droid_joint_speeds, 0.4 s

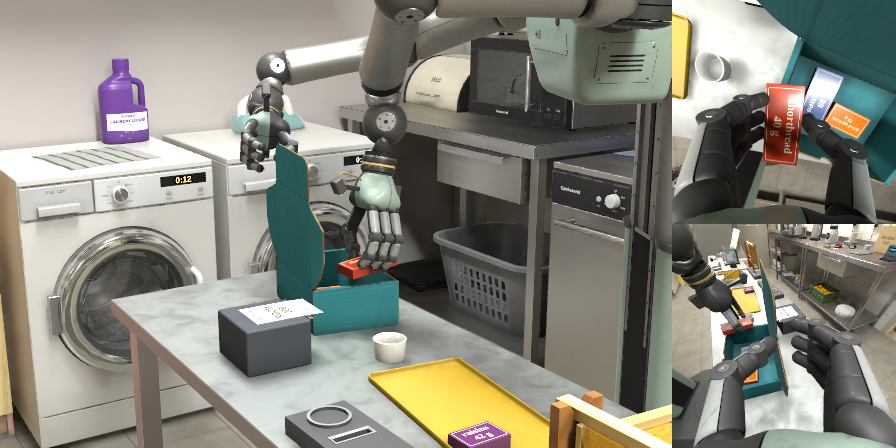R joints 62 41 -66 61 -63 50 106, 622 -142 266, -1 96 -29, 100 3 7, 16, tips 0 -17 145, 23 16 146, 0 16 146, -23 16 146. L joints 94 7 -122 104 -70 -13 -53, 467 71 123, 18 19 -97, 51 -86 -7, 40, tips 0 28 145, 23 -25 146, 0 -29 147, -23 -29 147. Torso joints 851. Base. Camera 645 1621 584, -8 -97 -25, -100 9 -1

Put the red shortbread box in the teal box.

[0.00, 0.00, 0.00, 0.00, 0.01, 0.00, 0.01, 0.87, 0.000, 0.000, 0.000, 0.000, 0.000, 0.000, 0.000, 0.000, 0.000, 0.000, 0.000, 0.000, -0.24, -0.26, -0.10, -0.50, 0.27, -0.12, -0.82, 0.80, 0.000, -0.003, 0.000, 0.000, 0.005, -0.002, 0.000, 0.003, 0.000, 0.000, 0.003, -0.002, 0.001, 0.000, 0.000, 0.000]
